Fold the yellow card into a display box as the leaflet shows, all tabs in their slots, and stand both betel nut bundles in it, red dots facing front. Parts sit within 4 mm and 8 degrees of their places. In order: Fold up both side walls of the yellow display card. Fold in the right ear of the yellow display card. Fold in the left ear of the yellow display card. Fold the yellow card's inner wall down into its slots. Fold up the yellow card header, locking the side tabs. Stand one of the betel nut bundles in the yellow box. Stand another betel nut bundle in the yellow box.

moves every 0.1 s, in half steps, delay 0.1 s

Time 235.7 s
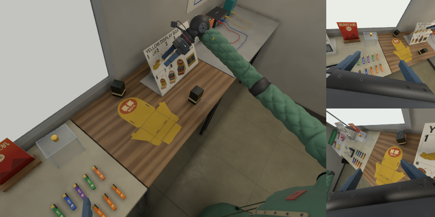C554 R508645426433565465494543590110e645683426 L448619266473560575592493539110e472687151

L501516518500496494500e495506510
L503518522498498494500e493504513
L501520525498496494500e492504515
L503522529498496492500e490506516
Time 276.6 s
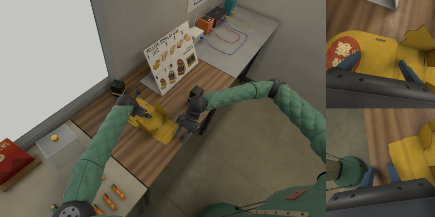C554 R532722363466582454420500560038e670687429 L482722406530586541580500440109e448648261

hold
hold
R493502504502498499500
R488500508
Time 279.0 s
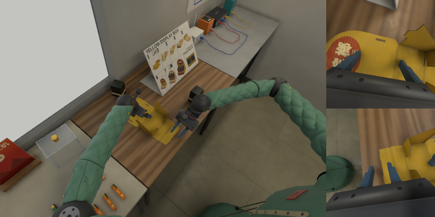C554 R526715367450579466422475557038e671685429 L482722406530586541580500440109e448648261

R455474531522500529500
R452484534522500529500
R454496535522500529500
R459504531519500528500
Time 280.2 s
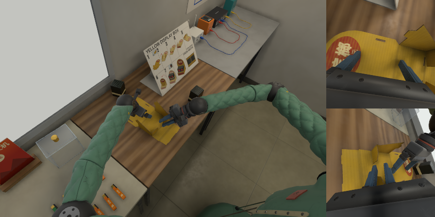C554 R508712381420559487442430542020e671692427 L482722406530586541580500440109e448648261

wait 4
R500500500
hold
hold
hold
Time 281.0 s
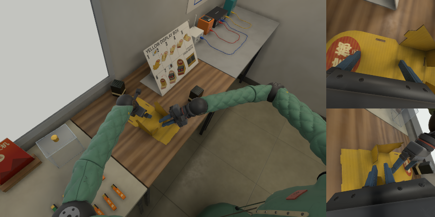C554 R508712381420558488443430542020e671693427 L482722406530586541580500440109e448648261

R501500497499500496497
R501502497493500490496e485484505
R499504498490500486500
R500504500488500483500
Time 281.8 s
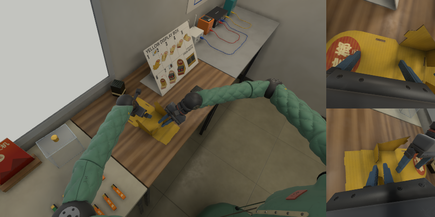C554 R507715381433571478430450551016e665687428 L482722406530586541580500440109e448648261

R500500500489500485500
R500500500492500488500
hold
R502498499
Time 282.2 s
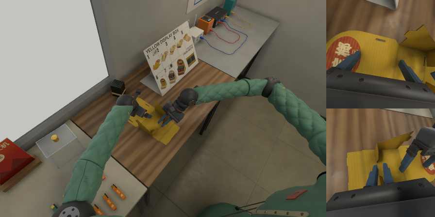C554 R507715381441576472425463555016e661685429 L482722406530586541580500440109e448648261

hold
hold
R501502502490500488500
R499506503482500474500
R496506501478500469500
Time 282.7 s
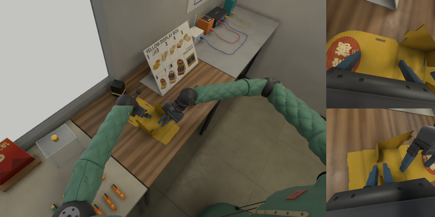C554 R507716381444577470424467556016e659685429 L482722406530586541580500440109e448648261

R498506501478500471497
R500504500482500474500
R502504499485500479486
R502502499490500486500
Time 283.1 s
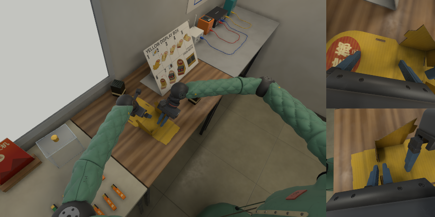C554 R507717381462582457420493559013e651683428 L482722406530586541580500440109e448648261

hold
R504498499503500501500
R504498499507500508500e507498502
R503498501510500514500
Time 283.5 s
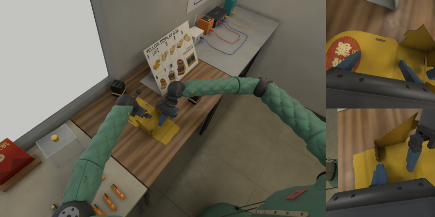C554 R507718381466582454419500559000e649683427 L482722406530586541580500440109e448648261

R501498502510500514500
R502498499504500505500
R502498499497500497500
R502498499493500492500
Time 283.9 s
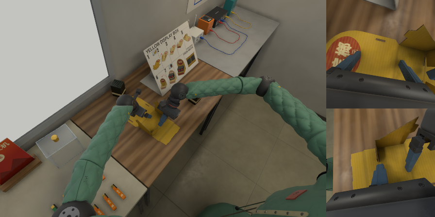C554 R507718381460582459420491559000e652683428 L482722406530586541580500440109e448648261

R502498499493500492500
R502498499496500495500
hold
hold
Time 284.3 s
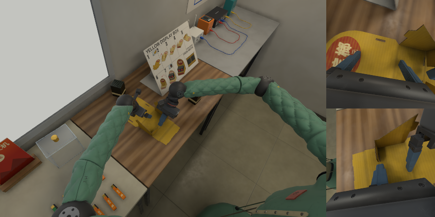C554 R507718381465582455419497559000e650682428 L482722406531586541580500440109e448648261

R537494472497500499521
R573490446497500499535
R590492439497500499500
R585498442497500497526
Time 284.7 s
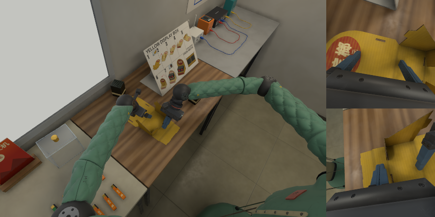C554 R515717376465582455419498559011e656683429 L482722406530586541580500440109e448648261

R577510445496500495500
R566520450496500495500
R539520471
R512516492e506506498
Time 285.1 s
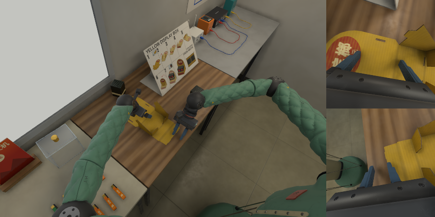C554 R531719364467582453420502559037e668685429 L482722406530586541580500440109e448648261

R497510503
R493508504
R493504504
R494500506
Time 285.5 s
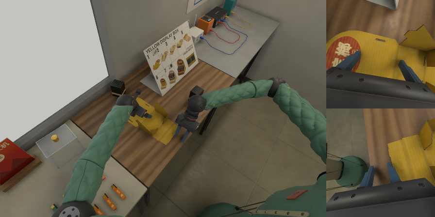C554 R532722363468582453420503559036e669685429 L482722406530586541580500440109e448648261

R494496506
R495490504
R496484501501500504500
R495480504504500505500
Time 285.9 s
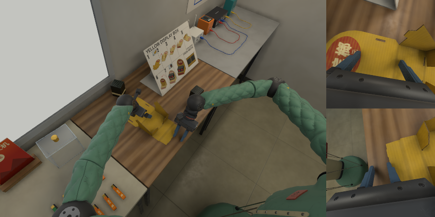C554 R531722364468582452419503559036e668685429 L482722406530586541580500440109e448648261

R493478504
R490476507
R488478508
R486480509
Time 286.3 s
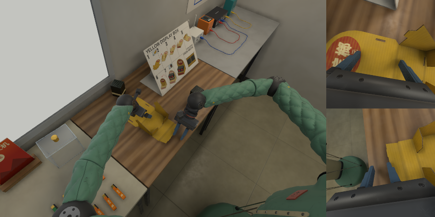C554 R530718365467582453419501559036e667683430 L482722406530586541580500440109e448648261

R486480509
R491486505
R508500493
R527512479501500502500
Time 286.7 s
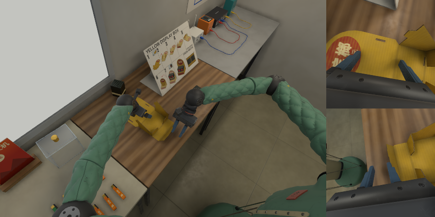C554 R528714366467582453419501559036e665682430 L482722406530586541580500440109e448648261

R527522479
R517524486
R508524493
R502518499
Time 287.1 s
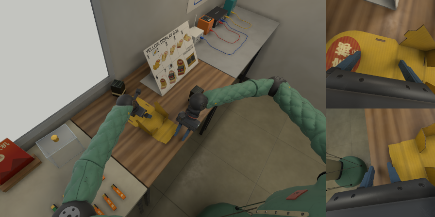C554 R532718363466582454419500559037e669684429 L482722406530586541580500440109e448648261

R501510502
R502502499
hold
hold
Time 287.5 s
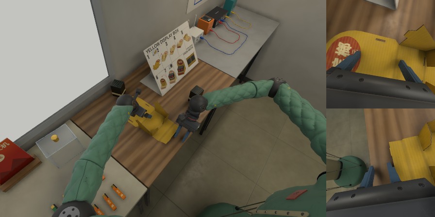C554 R533721363466582454419500559037e670686429 L482722406530586541580500440109e448648261

R495500504
R490502507
R490500507
R493496504501500502500
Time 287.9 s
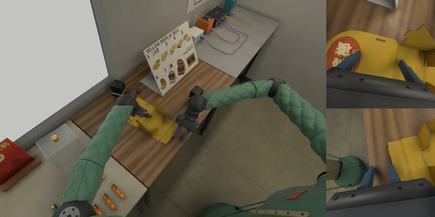C554 R531722364466582454419500559037e669686429 L482722406530586541580500440109e448648261

R493488504507500510500
R490478507514500519500
R485470511518500526500e509488503
R479466515522500529500
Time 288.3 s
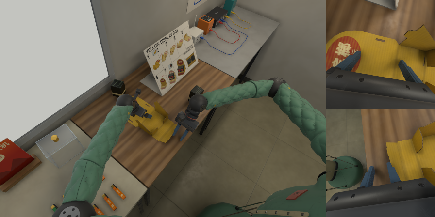C554 R530720365461582458420492559036e670685429 L482722406530586541580500440109e448648261

R471466522522500529500
R464468526522500531500
R458476532522500531500
R452486536522502529500
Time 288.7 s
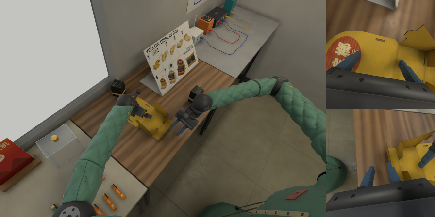C554 R523713370443577471424465555036e672683430 L482722406530586541580500440109e448648261

R452496536522502529500
R457504530518500526500
R466504525514500519500
R472502519510500512489
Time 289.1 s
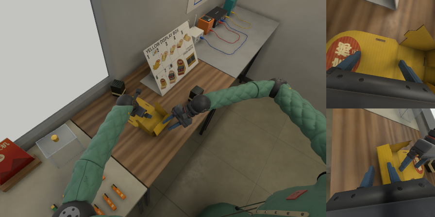C554 R513711377428567482434442548037e671687429 L482722406530586541580500440109e448648261

R481500512507502508500e491506499
R492502507507502510483
R497502503507500510500
R499504503507500510500
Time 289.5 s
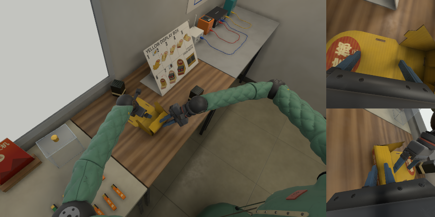C554 R509712380422561486440433544020e670689428 L482722406530586541580500440109e448648261

hold
hold
hold
hold
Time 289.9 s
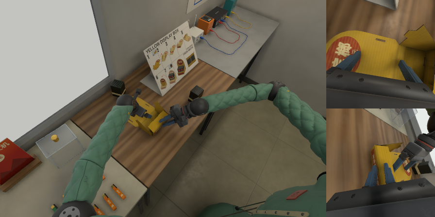C554 R508712381419558488443429542020e671691428 L482722406530586541580500440109e448648261

R502504499496500495496
R502506499493500490495
R500508500489500485500
R500510500486500481500
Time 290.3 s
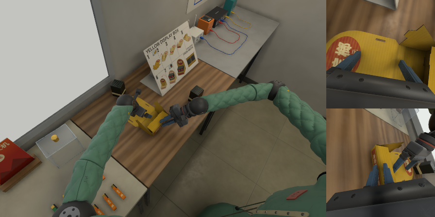C554 R508712381421560487441432543016e671690428 L482722406530586541580500440109e448648261

R500510500482500476500
R500512500481500472500
R502514499482500474500
R501510497485500478500
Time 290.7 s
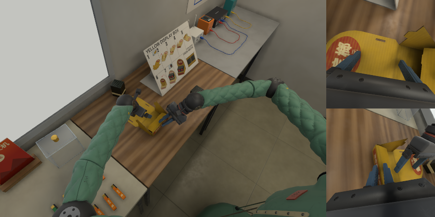C554 R508713381431569479432447551016e666686429 L482722406530586541580500440109e448648261

R501506497488500481500
R501506497491500486500
R503504497495500491500
hold
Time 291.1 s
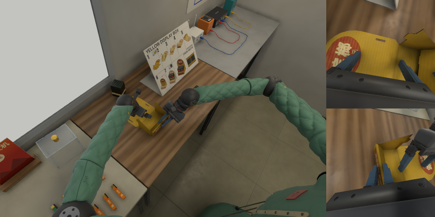C554 R508714381440575473426461555016e662684429 L482722406530586541580500440109e448648261

hold
R502508499490500486500
R500512500481500472500
R498510501477500467500
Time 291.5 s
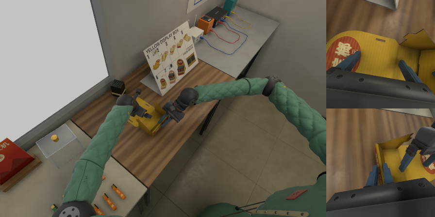C554 R508715381443577470425466556015e660683429 L482722406530586541580500440109e448648261

R499506498478500469497e455492495
R501506497479500473500
R503506497483498478485
R505504496489498485500
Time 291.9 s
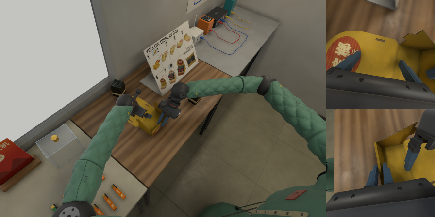C554 R507717382461582458420492560013e652681428 L482722406530586541580500440109e448648261

hold
R507506496499500498500
R507506496503500503500
R505506496507500508500
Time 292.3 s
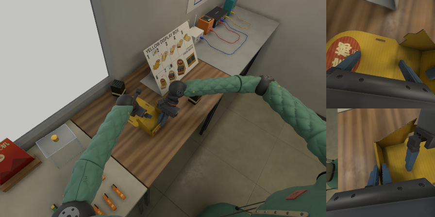C554 R507717382464582455420498560010e651681428 L482722406530586541580500440109e448648261

R504506499509500510500
R502506499503498503500
R502506499499500496500
R501506497496500493500
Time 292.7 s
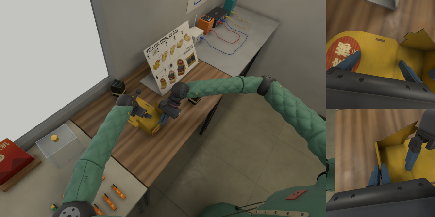C554 R507717381460581457420492559007e653681428 L482722406530586541580500440109e448648261

R501506497496500493500
hold
hold
R504510499499500496507
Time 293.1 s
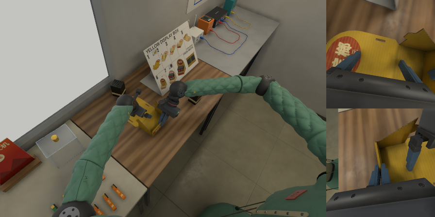C554 R507717381464582455420498559006e651681428 L482722406530586541580500440109e448648261

R504512499495500491500
R503516497495500489500
R505520496495500491500
R505524496
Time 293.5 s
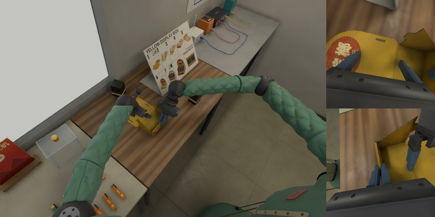C554 R507717381467582452420502560007e650681428 L482722406531586541580500440109e448648261

R505526496499498496500
R505528496499498498507
R503522497502498499513
hold
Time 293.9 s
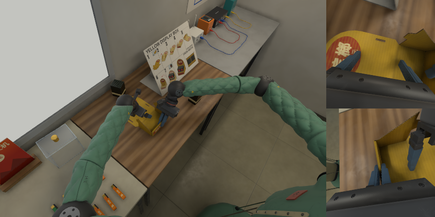C554 R508719381468581452420503560007e650682427 L482722406531586541580500440109e448648261

R501494497
R502468499501500504500
R502448499504500505500
R502444499503500503500
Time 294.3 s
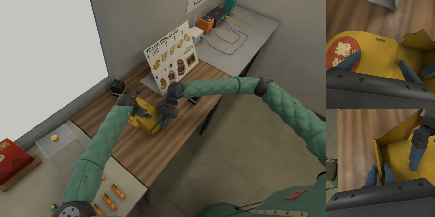C554 R508719381467582452419502559020e650682428 L482722406530586541580500440109e448648261

R504456499
R511476495
R515494489e509500501
R512508492e506504500
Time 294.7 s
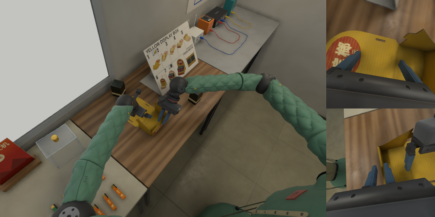C554 R508710381466582454419500559020e650678429 L482722406530586541580500440109e448648261

R506514498
R502516499
R502514499
R502516499
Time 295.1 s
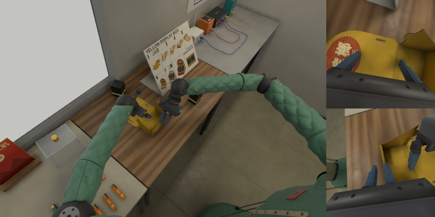C554 R510711380466582454419500559020e652678429 L482722406530586541580500440109e448648261

R502518499
R502520499
hold
hold
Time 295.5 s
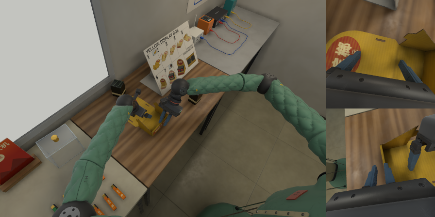C554 R510711380465581453419499559020e652679429 L482722406530586541580500440109e448648261

hold
R503504501
R501490504
R496486508501498497500
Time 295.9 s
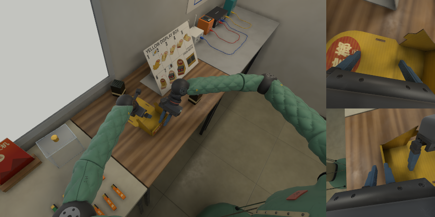C554 R510711380465581453419499559020e652679429 L482722406531586541580500440109e448648261

R490488509 L503518497
R492510507 L503492495
R498532501 L500460492499500503497
R503538497 L498428492
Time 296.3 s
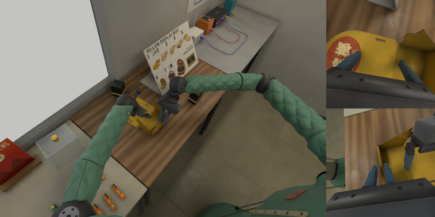C554 R508711382466582453419500558020e650678429 L482722406530586540580500440109e448648261

R505532496500500500480 L497414490502500499474
R506518498 L490416488503496497500e499476490
L480424489507496496471e497484484
L472434490508496493500e495498478
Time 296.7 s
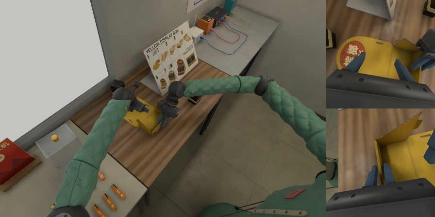C554 R508719382467582453419501558010e651682428 L480706404530586542581500441083e447641256

L464450484510494493473
L450470474512494492500
R502496499 L436490463512496492484
R502486499 L430504457510498493500
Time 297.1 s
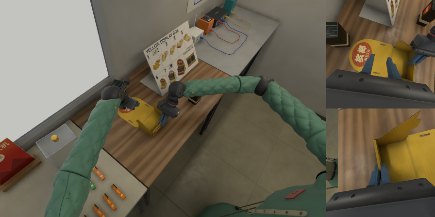C554 R508719382467582453419500558006e651681428 L471695400533580550583500444035e445641246

R504470499 L430514455510498493488
R511452495 L430516455510496493500e496536459
R517442488 L435518457509498495495e498532465
R521442487 L452530467508498498500e499538477
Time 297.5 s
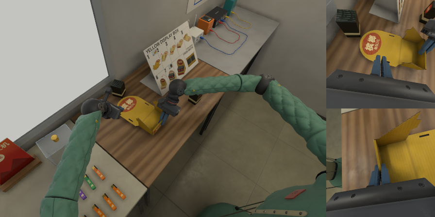C554 R508713381467582453419500558006e651679429 L455698391536574556584500446005e444648233

R521454487 L474548485505498496500e501540502
R512470492 L507558523e502534541
L535560554e505532570
L547562569e508532586
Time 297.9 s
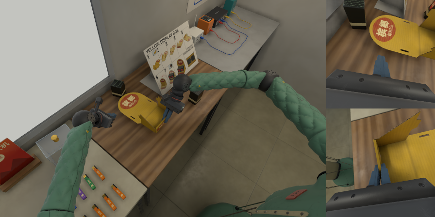C554 R512703379467582454419500559006e653674430 L448707388538571560585500447000e444653230

L545550564
L533520538
R503496495 L517484514
R500500494 L512462498
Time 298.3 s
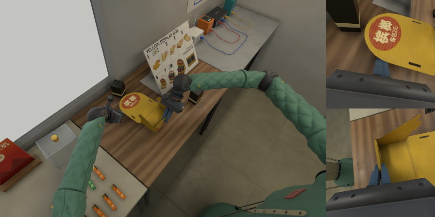C554 R512704379467582454420501560006e653674430 L456718401538571560585499447000e445657242

R500506494 L515456495
R501516496 L520460492
R499526498 L526464488
R499532496 L534468481
